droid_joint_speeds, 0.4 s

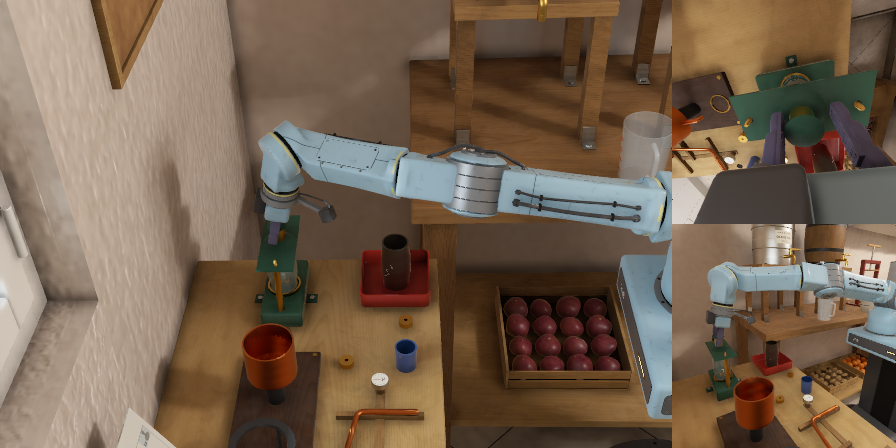R joints -5 78 -65 31 41 91 -52, 817 -88 176, 22 1 -98, 4 -100 0, 46. Torso joints 582. Camera 544 1181 1224, 10 -78 -62, -100 -7 -6

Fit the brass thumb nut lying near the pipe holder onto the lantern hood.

[-0.04, -0.13, 0.01, 0.06, -0.15, 0.18, -0.16, 0.36, 0.000]
